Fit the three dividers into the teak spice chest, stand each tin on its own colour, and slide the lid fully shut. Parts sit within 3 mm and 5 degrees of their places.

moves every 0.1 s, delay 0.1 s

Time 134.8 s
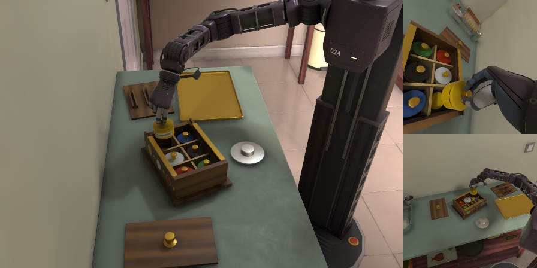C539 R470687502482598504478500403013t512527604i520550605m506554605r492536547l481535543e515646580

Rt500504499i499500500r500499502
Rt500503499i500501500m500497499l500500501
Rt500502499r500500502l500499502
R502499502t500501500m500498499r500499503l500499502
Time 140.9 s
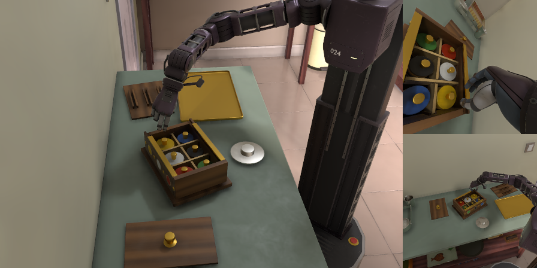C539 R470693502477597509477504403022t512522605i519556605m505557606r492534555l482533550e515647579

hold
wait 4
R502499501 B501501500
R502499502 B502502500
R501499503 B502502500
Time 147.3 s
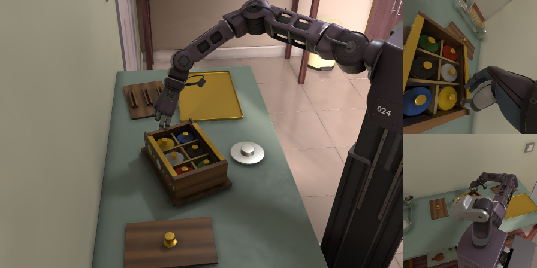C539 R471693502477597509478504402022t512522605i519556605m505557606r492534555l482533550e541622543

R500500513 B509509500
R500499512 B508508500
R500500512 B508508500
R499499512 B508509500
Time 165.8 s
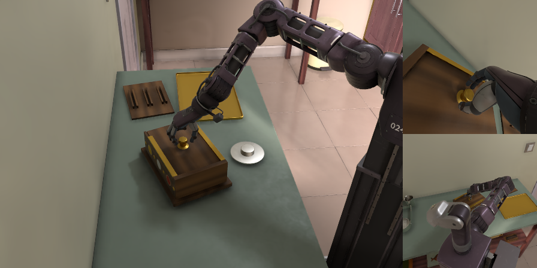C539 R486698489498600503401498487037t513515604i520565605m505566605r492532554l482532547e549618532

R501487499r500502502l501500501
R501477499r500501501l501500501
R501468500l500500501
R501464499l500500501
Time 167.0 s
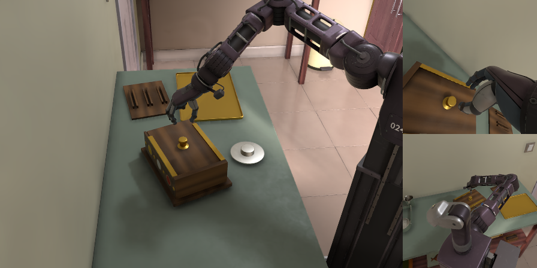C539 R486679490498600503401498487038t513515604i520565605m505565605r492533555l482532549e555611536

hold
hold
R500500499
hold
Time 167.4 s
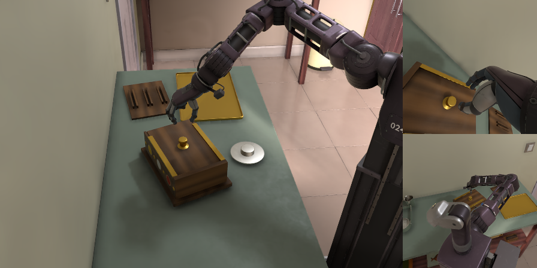C539 R486679490498600503401498487038t513515604i520565605m505565605r492533555l482532549e555611536

R500500499
hold
hold
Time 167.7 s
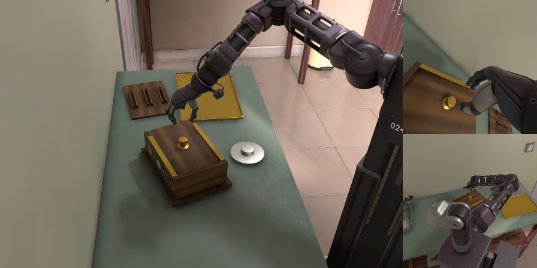C539 R485679490498600503401498487038t513515604i520565605m505565605r492533555l482532549e555611536

R501500499
hold
hold
hold
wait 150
done
